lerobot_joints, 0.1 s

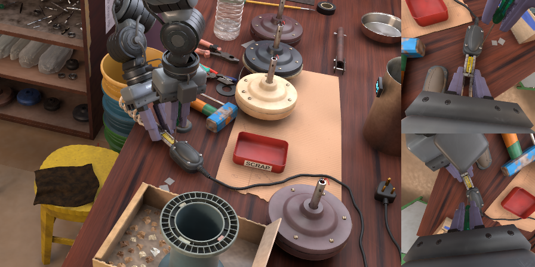R joints 104 -7 -127 82 -53 19 -130, 474 51 113, 0 0 -100, 76 65 0, 13. L joints 68 49 -116 118 -7 -41 -93, 431 103 22, 52 -37 -77, -58 -81 0, 25. Torso joints 488. Camera 642 -720 782, -11 74 -66, 97 23 9
{"right_j1.pos": 104.4, "right_j2.pos": -7.5, "right_j3.pos": -126.8, "right_j4.pos": 82.0, "right_j5.pos": -53.3, "right_j6.pos": 18.9, "right_j7.pos": -129.5, "right_grip.pos": 13, "left_j1.pos": 67.6, "left_j2.pos": 48.5, "left_j3.pos": -115.9, "left_j4.pos": 117.5, "left_j5.pos": -7.3, "left_j6.pos": -40.8, "left_j7.pos": -93.1, "left_grip.pos": 27, "t1.pos": 488.3}

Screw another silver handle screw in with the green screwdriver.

{"right_j1.pos": 104.4, "right_j2.pos": -7.5, "right_j3.pos": -126.8, "right_j4.pos": 82.0, "right_j5.pos": -53.2, "right_j6.pos": 19.0, "right_j7.pos": -129.6, "right_grip.pos": 0, "left_j1.pos": 67.6, "left_j2.pos": 48.5, "left_j3.pos": -115.9, "left_j4.pos": 117.4, "left_j5.pos": -7.3, "left_j6.pos": -40.7, "left_j7.pos": -93.2, "left_grip.pos": 0, "t1.pos": 488.3}
